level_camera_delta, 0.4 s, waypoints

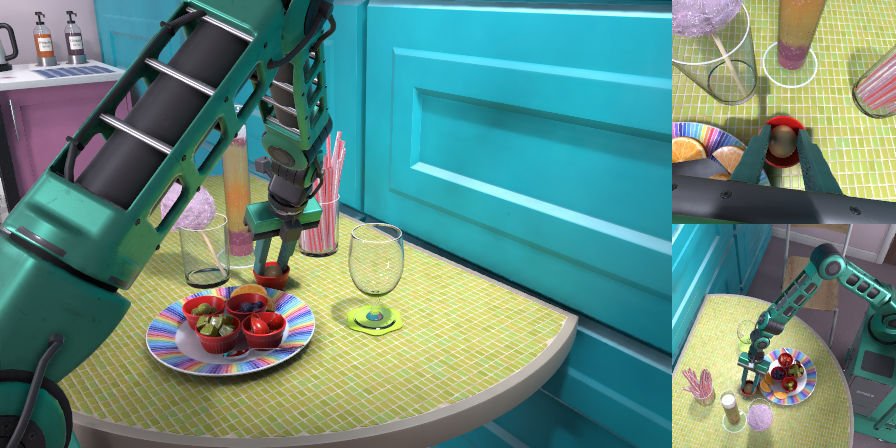R -128 505 1047, -24 88 42, 87 0 50, 38. Camera 549, 0 37 93, 100 0 0

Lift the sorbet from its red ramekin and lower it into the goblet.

R502516497471501484497
